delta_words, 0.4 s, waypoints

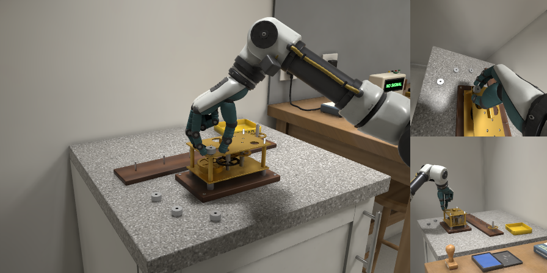R 16 252 671, 1 100 -1, -100 1 -5, 22, tips 14 28 124, 23 65 126, 6 65 125, -10 42 57, -22 42 51. Base. Camera 1227, 0 32 95, 100 0 0

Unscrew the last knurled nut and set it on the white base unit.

R left 1 up 1 cw 52 close 1t500500500i500500500m500499500r500500500l501500500 B500500500
